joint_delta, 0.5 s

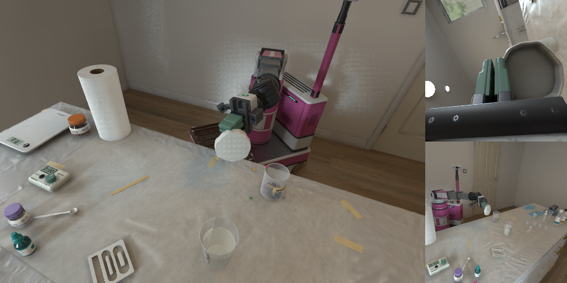R joints -54 103 180 197 -54 -31 -27, 626 813 180, 87 48 -12, -19 10 -98, 3. Camera 842 1231 521, -30 -71 -64, -93 36 3

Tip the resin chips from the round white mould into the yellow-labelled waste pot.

R562523522521831437042501
